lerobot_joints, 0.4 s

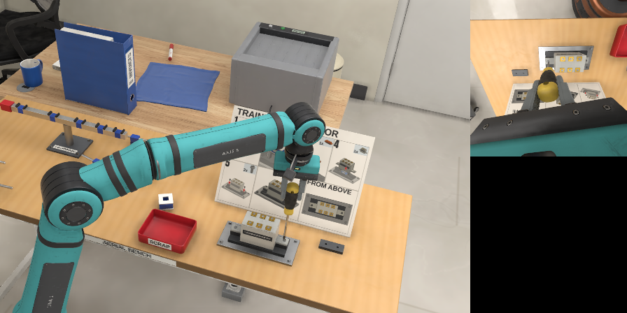R joints 45 11 75 0 94 -63, 561 -501 217, 0 1 -100, -32 95 1, 31. Camera -531 -771 1230, 72 29 -63, 41 -91 6
{"j1.pos": 45.0, "j2.pos": 11.3, "j3.pos": 75.0, "j4.pos": 0.1, "j5.pos": 93.9, "j6.pos": -63.4, "grip.pos": 28}

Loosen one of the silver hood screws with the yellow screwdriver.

{"j1.pos": 45.2, "j2.pos": 11.3, "j3.pos": 75.0, "j4.pos": 0.2, "j5.pos": 93.6, "j6.pos": -1.8, "grip.pos": 20}
